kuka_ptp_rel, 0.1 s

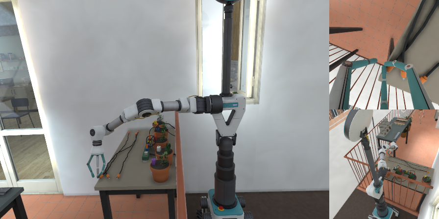R joints 113 58 115 64 74 63 -21, 259 -895 14, 26 -3 -97, 12 99 0, 17, tips 0 -31 199, 6 3 200, -6 3 199. Torso joints 336. Base. Camera 1339 -369 746, -96 -6 -27, -4 100 -6

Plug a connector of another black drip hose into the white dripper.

PTP_REL {A1 0.85, A2 -0.80, A3 -1.02, A4 1.09, A5 0.14, A6 0.28, A7 -0.29}
GRIP(16.7)
